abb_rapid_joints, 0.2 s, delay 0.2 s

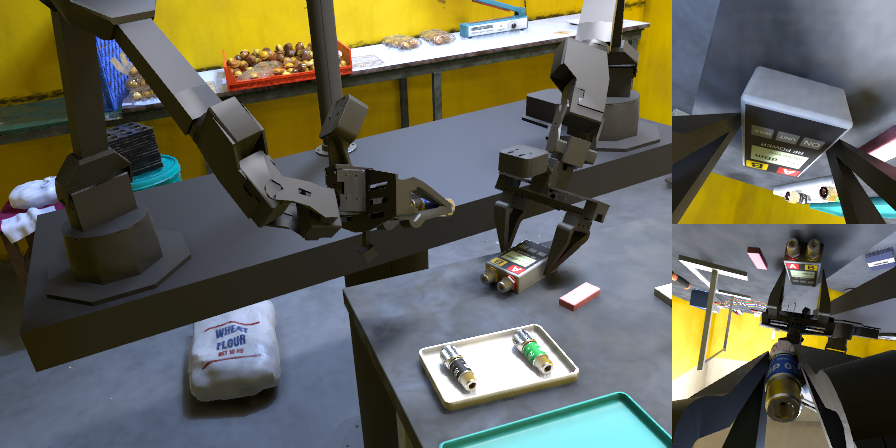R joints 28 18 116 96 59 -157, 376 -103 955, -2 96 -30, -90 -14 -40, 20. L joints 50 28 103 31 25 -51, 352 49 825, 12 -48 -87, 97 25 0, 66. Camera 900 -416 1245, -84 30 -45, 38 92 -10
T_ROB_R: MoveAbsJ [28.3,18.1,116.5,96.5,58.7,-157.2], vmax, fine, tool0;
T_ROB_R: g_MoveTo 19.9;
T_ROB_L: MoveAbsJ [50.3,27.8,103.0,30.6,25.3,-50.6], vmax, fine, tool0;
T_ROB_L: g_MoveTo 66.0;

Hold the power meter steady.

T_ROB_R: g_MoveTo 15.0;
T_ROB_L: MoveAbsJ [50.3,28.3,102.9,31.0,24.9,-50.9], vmax, fine, tool0;
